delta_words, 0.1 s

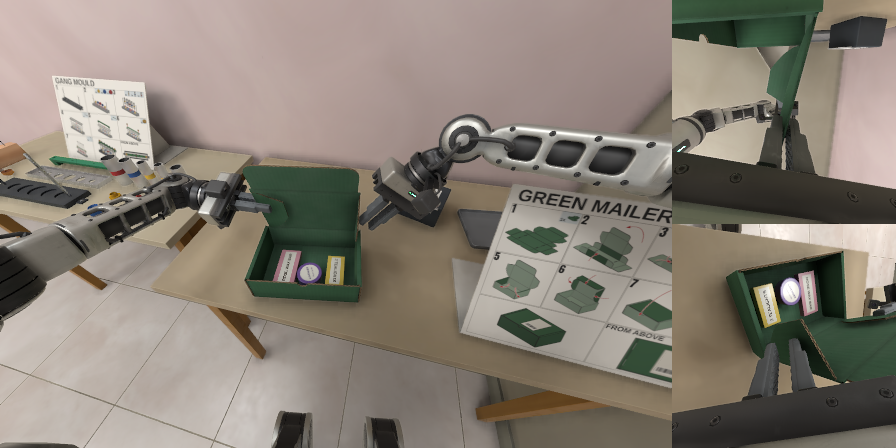R 66 316 316, -57 82 3, -82 -57 5, 14. L -148 315 363, 98 3 -17, 17 -26 95, 6. Base. Head 3 46. Camera 482, 0 72 70, 100 0 0

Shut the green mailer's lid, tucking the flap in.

R left 4 down 13 near 17 tipaway 0 open 1 L down 9 near 19 tipaway 12 close 6
